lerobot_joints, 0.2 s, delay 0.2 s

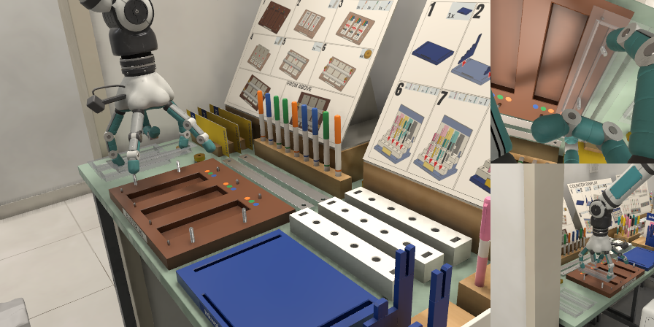R joints 1 9 127 -5 43 -51, 463 -19 81, 0 -6 -100, 59 80 -5, 121, tips 0 -119 127, 62 -22 147, -13 -17 94, -40 53 146, -111 -36 129. Torso joints 571. Base. Camera 205 -822 392, 45 81 -39, 85 -52 -9
{"j1.pos": 0.6, "j2.pos": 9.5, "j3.pos": 127.3, "j4.pos": -5.1, "j5.pos": 43.3, "j6.pos": -50.6, "grip.pos": 77, "thumb_x.pos": 0.0, "thumb_y.pos": -118.5, "thumb_z.pos": 127.0, "index_x.pos": 61.9, "index_y.pos": -21.5, "index_z.pos": 147.3, "middle_x.pos": -12.8, "middle_y.pos": -16.6, "middle_z.pos": 93.5, "ring_x.pos": -39.8, "ring_y.pos": 52.7, "ring_z.pos": 146.5, "little_x.pos": -111.4, "little_y.pos": -36.0, "little_z.pos": 129.5, "t1.pos": 571.3, "forward.pos": 0.0, "left.pos": 0.0, "turn_left.pos": 0.0}

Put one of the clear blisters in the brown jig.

{"j1.pos": 13.7, "j2.pos": 11.7, "j3.pos": 124.5, "j4.pos": -5.4, "j5.pos": 43.0, "j6.pos": -63.5, "grip.pos": 84, "thumb_x.pos": 0.0, "thumb_y.pos": -119.1, "thumb_z.pos": 126.7, "index_x.pos": 77.1, "index_y.pos": -31.0, "index_z.pos": 144.4, "middle_x.pos": -12.7, "middle_y.pos": -16.7, "middle_z.pos": 94.1, "ring_x.pos": -52.8, "ring_y.pos": 63.6, "ring_z.pos": 143.6, "little_x.pos": -111.6, "little_y.pos": -36.1, "little_z.pos": 129.3, "t1.pos": 571.4, "forward.pos": 0.1, "left.pos": -0.2, "turn_left.pos": 0.0}
